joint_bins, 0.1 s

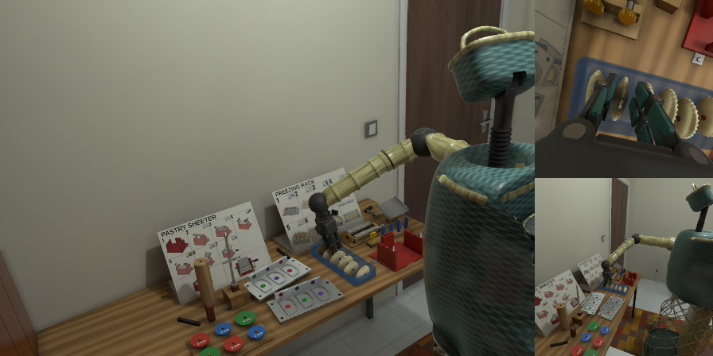R joints 91 18 65 90 86 80 163, 746 -3 62, -1 -25 -97, -100 -1 1, 32. Torso joints 741. Base. Camera -507 886 1046, 83 -41 -39, -48 -87 -11

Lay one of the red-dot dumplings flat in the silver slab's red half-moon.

128 128 128 128 128 128 128 72 128 128 128 128
